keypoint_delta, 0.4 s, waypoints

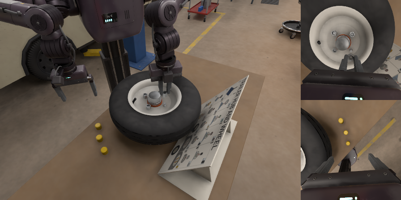R -295 444 479, 0 100 2, -98 1 -21, 110. L 40 445 494, 1 100 1, 98 -1 19, 18. Base. Camera 664, -3 71 71, 100 4 0

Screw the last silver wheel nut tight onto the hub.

R501499501500501500500500500 L501540501490500497508499500 B500500500
